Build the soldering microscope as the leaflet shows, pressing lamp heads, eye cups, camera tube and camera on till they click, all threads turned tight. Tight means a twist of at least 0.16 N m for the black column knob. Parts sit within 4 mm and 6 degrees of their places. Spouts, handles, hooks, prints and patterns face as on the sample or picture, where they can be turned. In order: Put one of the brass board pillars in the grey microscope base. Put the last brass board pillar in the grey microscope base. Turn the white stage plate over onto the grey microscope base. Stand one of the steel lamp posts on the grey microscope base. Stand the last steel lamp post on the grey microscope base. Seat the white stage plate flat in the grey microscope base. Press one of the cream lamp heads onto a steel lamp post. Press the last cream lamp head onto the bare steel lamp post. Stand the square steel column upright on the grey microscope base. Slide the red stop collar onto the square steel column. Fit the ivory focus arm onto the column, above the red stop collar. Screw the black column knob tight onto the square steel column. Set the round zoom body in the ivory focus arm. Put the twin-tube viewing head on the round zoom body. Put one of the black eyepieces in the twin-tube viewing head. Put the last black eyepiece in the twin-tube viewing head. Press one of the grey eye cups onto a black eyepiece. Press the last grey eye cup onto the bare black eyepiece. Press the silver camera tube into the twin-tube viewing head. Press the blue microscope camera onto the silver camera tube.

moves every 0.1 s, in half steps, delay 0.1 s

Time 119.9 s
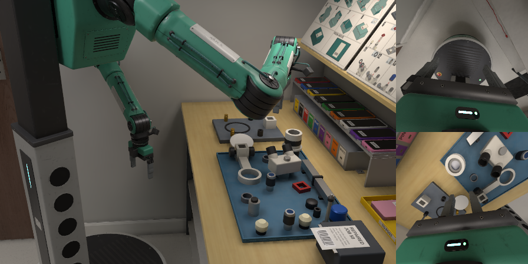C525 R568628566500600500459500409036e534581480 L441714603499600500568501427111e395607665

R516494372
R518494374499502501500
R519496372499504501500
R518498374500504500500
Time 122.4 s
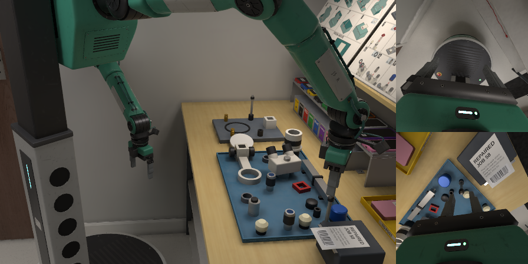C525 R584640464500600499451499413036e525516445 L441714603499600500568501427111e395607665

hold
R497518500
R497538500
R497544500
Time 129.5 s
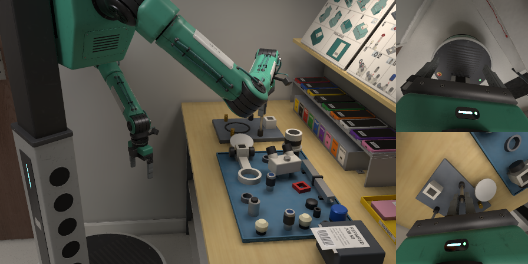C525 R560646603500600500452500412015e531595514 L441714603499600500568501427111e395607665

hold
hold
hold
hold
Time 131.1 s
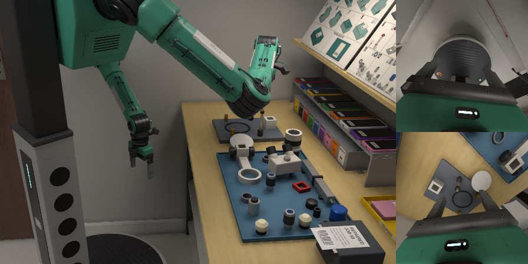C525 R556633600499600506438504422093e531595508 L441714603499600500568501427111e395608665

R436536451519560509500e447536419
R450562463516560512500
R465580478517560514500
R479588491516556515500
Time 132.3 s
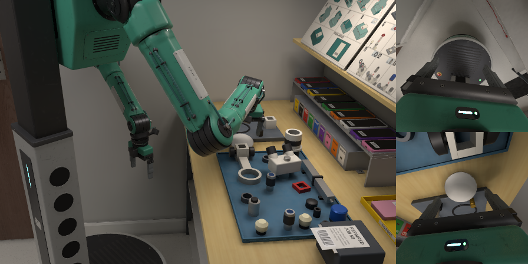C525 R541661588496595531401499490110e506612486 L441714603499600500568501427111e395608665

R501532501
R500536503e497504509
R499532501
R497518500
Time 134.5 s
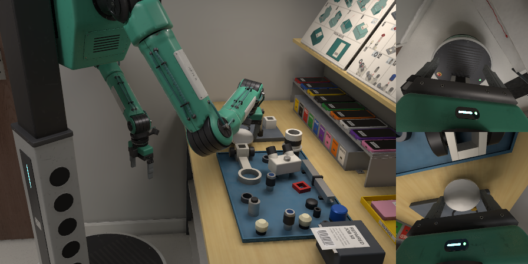C525 R540662589496595530401500489088e506612487 L441714603499600500568501427111e395608665

R452464556481484493500
R461476582479482493500e528504610
R483486597477482495500e533496631
R510496595479482496500e532486635
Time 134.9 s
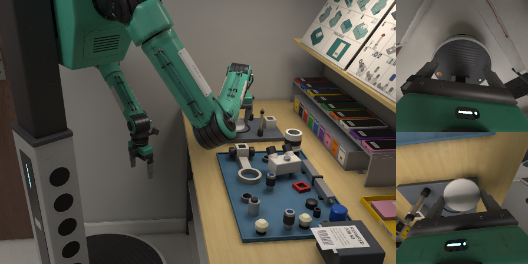C525 R532654600498598518402502479088e510613501 L441714603499600500568501427111e395608665

R528506581480482498500e527478620
R535522556484486496500
R530538529489490497500
R516542509
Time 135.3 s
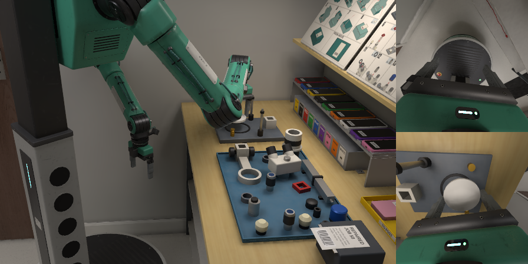C525 R537657618499600502406500467088e516609526 L441714603499600500568501427111e395608665

R503536500
R497522497
hold
hold
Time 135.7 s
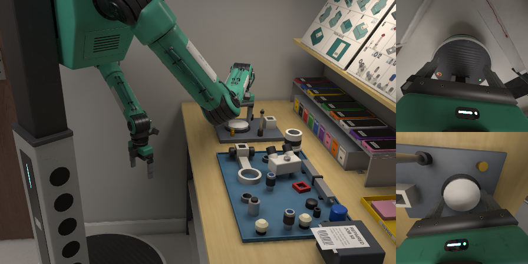C525 R539664619499600499406499465088e515610529 L441714603499600500568501427111e395608665

R499498499
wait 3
R498498496
hold
R499498499
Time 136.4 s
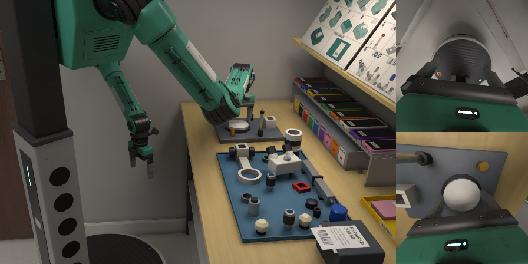C525 R539665619499600500406499465088e515610529 L441714603499600500568501427111e395608665

hold
hold
R499498501
R499502504
R499506504
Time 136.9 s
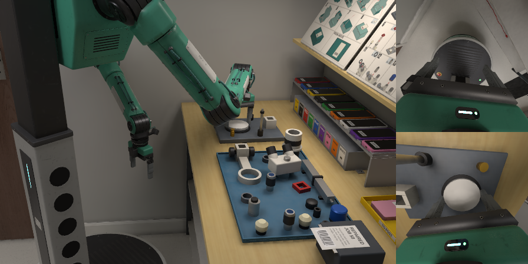C525 R540665619499600500406499465088e515610529 L441714603499600500568501427111e395608665

R499508501
R499508499
R497510497
R497512497
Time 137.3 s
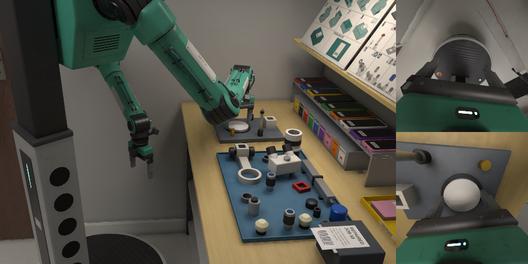C525 R540667620499600500406499465088e514610530 L441714603499600500568501427111e395608665

R499498499500500500500
hold
hold
hold
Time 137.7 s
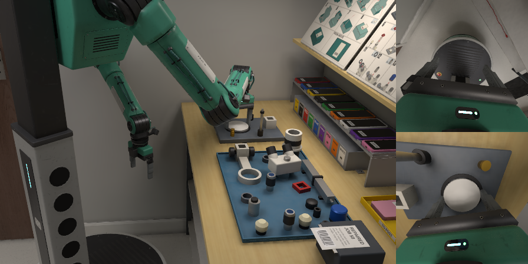C525 R540667620500600500406500465088e514610530 L441714603499600500568501427111e395608665

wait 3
R499496499
R497492497
R497492497494500500500
R497496497489500497500
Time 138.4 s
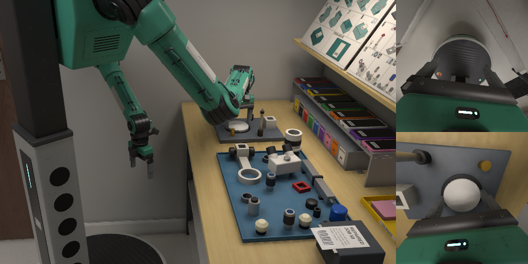C525 R540666620500600500406500465088e514610530 L441714603499600500568501427111e395608665

R497500497490500496500
R499506499
R499508499
R499510499
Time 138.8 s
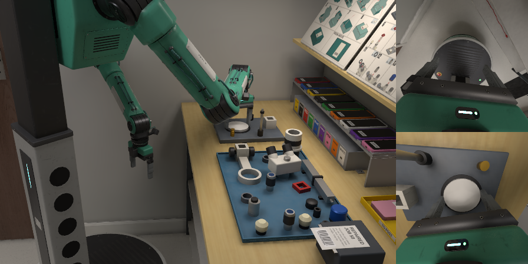C525 R540667619501600494406499465088e514609532 L441714603499600500568501427111e395608665

R499514499
R499498499
hold
hold
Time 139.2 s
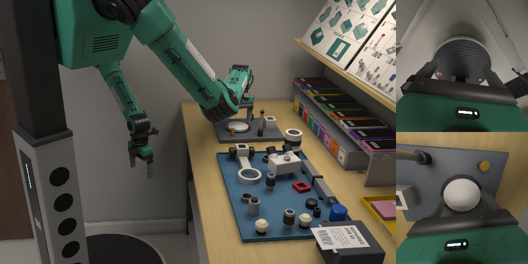C525 R539667619501600494406499465088e514609533 L441714603499600500568501427111e395608665

hold
hold
hold
hold
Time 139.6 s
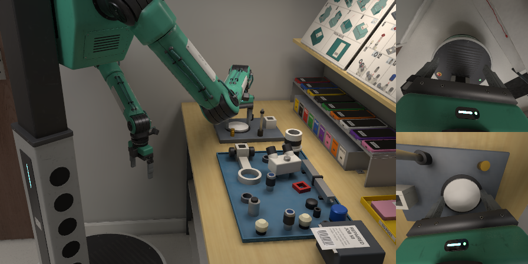C525 R540667620501600494406499465088e514610532 L441714603499600500568501427111e395608665

R497500500
R497502503
R499500507
R499500510
R498500514
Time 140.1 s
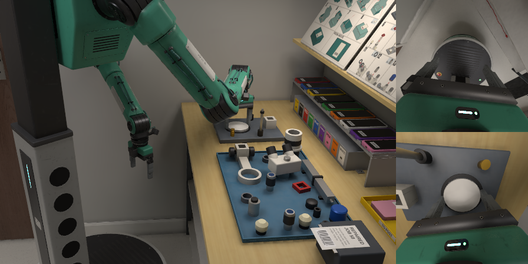C525 R540667620502600494406499465088e514609533 L441714603499600500568501427111e395608665

R498500517
R498500523
R499500501500500500500
R499500501503500500500
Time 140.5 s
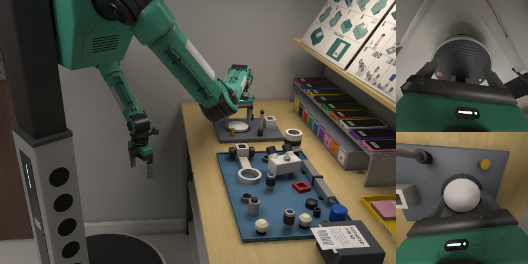C525 R540667620502600492406499465088e514609535 L441714603499600500568501427111e396608665

hold
hold
R497500503501498501500
hold
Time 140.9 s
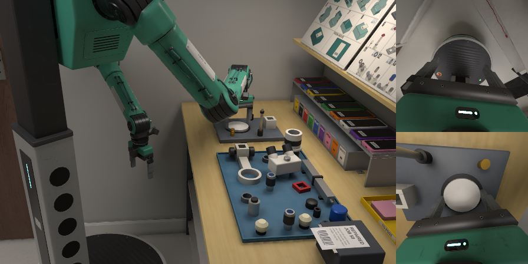C525 R540667620502600493406500465088e514609534 L441714603499600500568501427111e395608665

R497500503503498503500
hold
R497498500501500501513
hold
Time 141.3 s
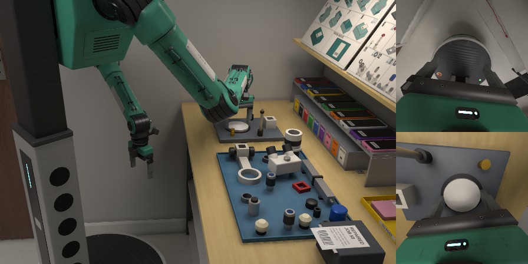C525 R540667620502600494406499465088e514609533 L441714603499600500568501427111e395608665

hold
hold
R499494499
R496480499
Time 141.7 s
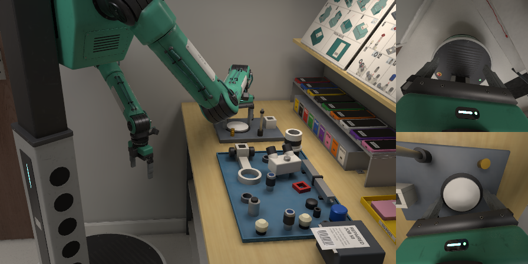C525 R539667620501600494406499465101e514610533 L441714603499600500568501427111e395608665

R491464495501502501500
R475458479503506500500
R459460459503510500500
R457470432504514501500
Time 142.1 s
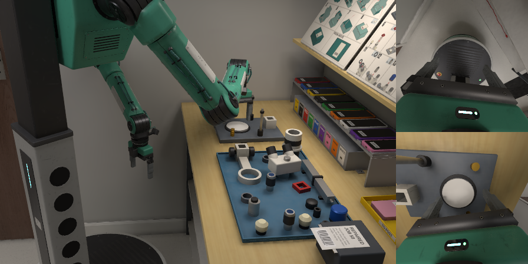C525 R536660617501600495405499468101e514610530 L441714603499600500568501427111e395608665

R469482410506518500500e489516404
R495496401506518500500e494506398
R520506406504518501500e496498408
R538518428503516503500e498494435
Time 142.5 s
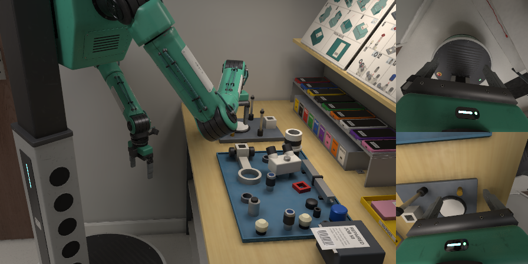C525 R532657599500600500402500480101e511613511 L441714603499600500568501427111e395608665

R543530452503512503500e500494462
R529540478e497500483
R511546491500504500500e493504499
R501544499
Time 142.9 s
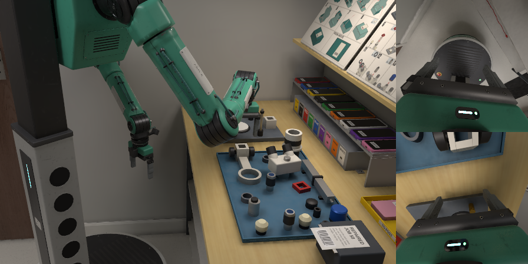C525 R540664590499600502401499487101e511613500 L441714603499600500568501427111e395608665

R497536500
R497520500
hold
hold
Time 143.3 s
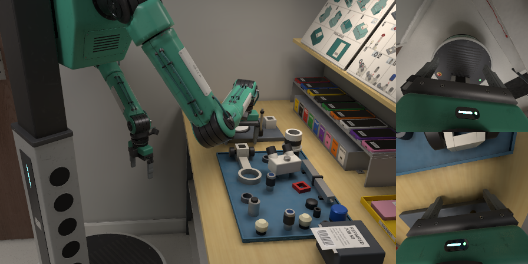C525 R540671590499600501401499488101e509614501 L441714603499600500568501427111e395607665

hold
R497498503
R497498506
R496498510
R496496513
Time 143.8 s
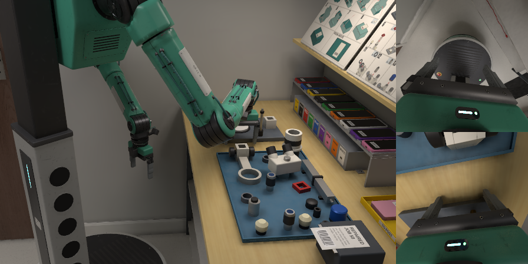C525 R540671591499600501401499488101e509614501 L441714603499600500568501427111e395607665

R497498511
R497498511
R496498510
R495498514
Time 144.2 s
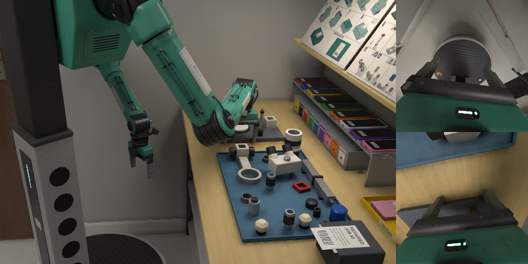C525 R540671593499600501401499488101e509614504 L441714603499600500568501427111e395607665

R496498518
R495498523
R494498527
R494498530
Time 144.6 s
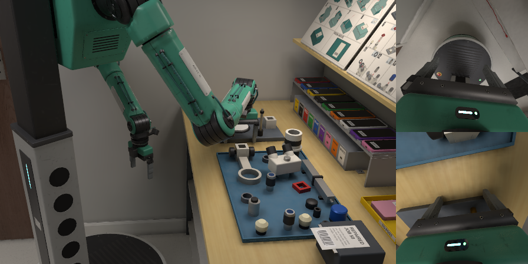C525 R539671593499600500401499489101e509614505 L441714603499600500568501427111e396607665

R494496533
R492496534
R494496533
R494496530
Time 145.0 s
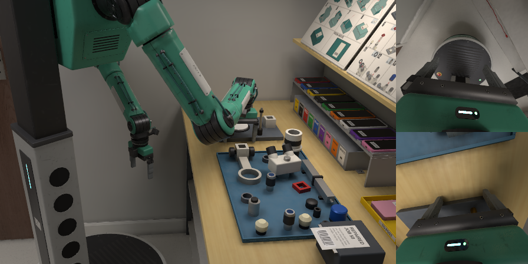C525 R539671595499600499401498490101e509615508 L441714603499600500568501427111e396607665

hold
hold
hold
hold
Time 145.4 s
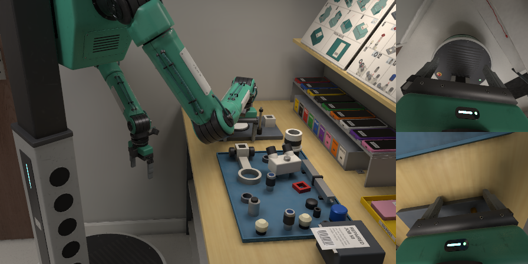C525 R539671597499600499401499490101e509615509 L441714603499600500568501427111e395607665

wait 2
R495492511
R494480500
R497460486
R502440469504494498500e517484461
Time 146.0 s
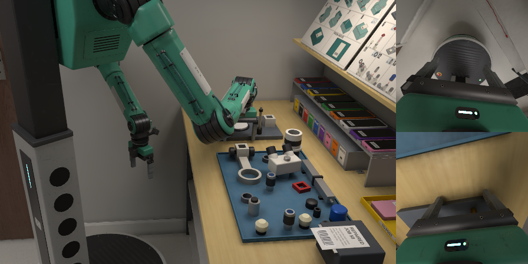C525 R539670597499600500401499490101e509615509 L441714603499600500568501427111e395607665

R506432450501492499500e523478450
R512432426500486500500e525472433
R520436406500480500500e526462414
R525446392500476500500e523450398
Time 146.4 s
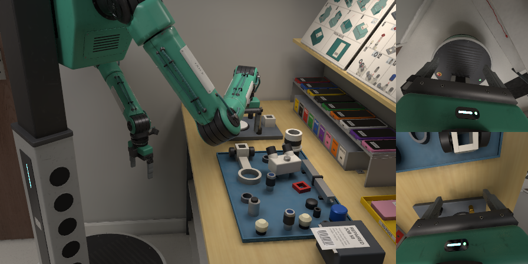C525 R541657587499600502401500483101e513610497 L441714603499600500568501427111e395608665

R527458385500474500460
R528468380499474501460
R529474379499474501463
R531478378500474500500
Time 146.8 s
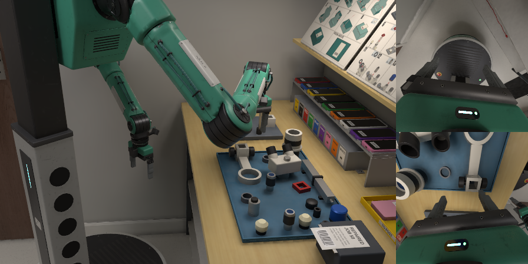C525 R547647562499600502406500465069e516598473 L441714603499600500568501427111e395607665

R529482379500474500500
R529486379499474501500e502390405
R528488380499474501500e501382418
R527490393500476500500e500388436
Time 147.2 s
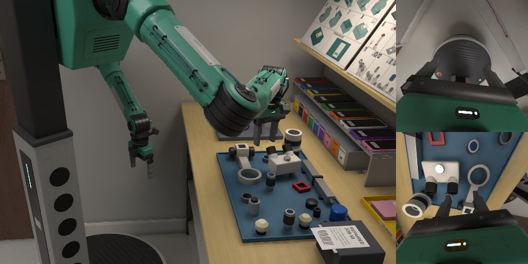C525 R554644535498600501415499447054e516577450 L441714603499600500568501427111e395608665

R522494407500480500500e499400452
R520496412500480500500e478450462
R526496400500478500500e439510459
R524500385500476500500e425530460
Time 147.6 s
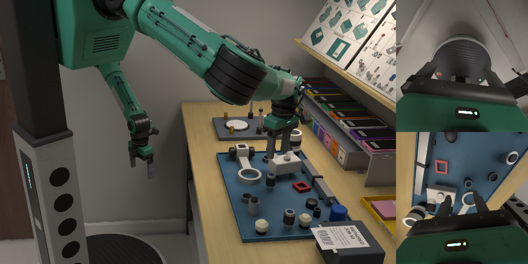C525 R560643514498600501425500433054e514557438 L441714603499600500568501427111e395607665

R525504375497476500500
R528510378497476500500
R529518382499474499500
R527528388500474500500e476500488
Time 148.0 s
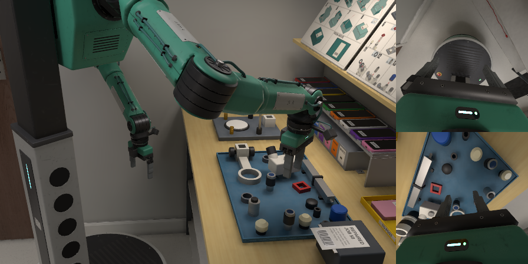C525 R566644488498600501439500421054e499561430 L441714603499600500568501427111e395608666

R519544410499482501500
R512554437497488500500
R505554469499494499500
R500542492
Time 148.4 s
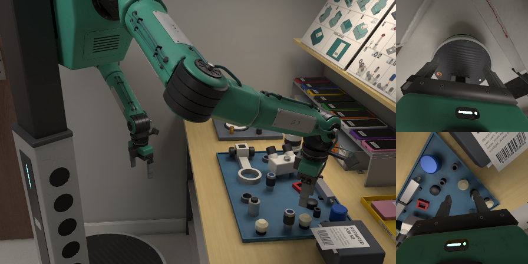C525 R571653468498600501451499413054e496562429 L441714603499600500568501427111e395607666

R497522500
hold
hold
hold
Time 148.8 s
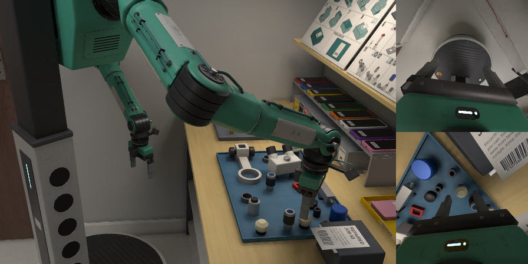C525 R571659467498600500452499412054e497564430 L441714603499600500568501427111e395607666

hold
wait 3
R496508502
R496520502
R496530502
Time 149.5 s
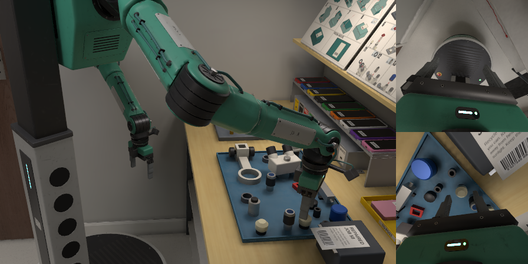C525 R571660467498600500452499412054e497564430 L441714603499600500568501427111e395607666

R499534501
R497530500
R497520500
R497510500
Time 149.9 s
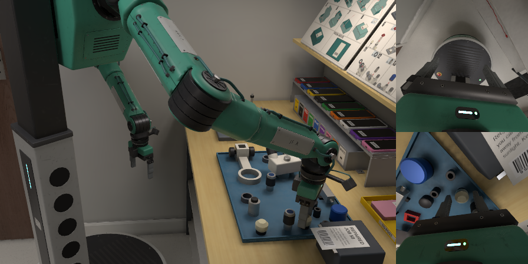C525 R571667468498600500452499412054e498568432 L441714603499600500568501427111e395607666

hold
hold
R497496500500500500460
R497498500500500500460
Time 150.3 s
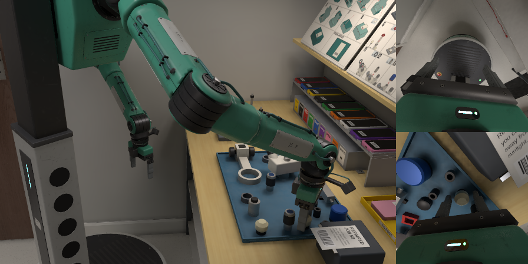C525 R571669468498600500452499412054e498569433 L441714603499600500568501427111e395607666

R497498500500500500461
hold
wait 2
R499476501
R502454507e507470490
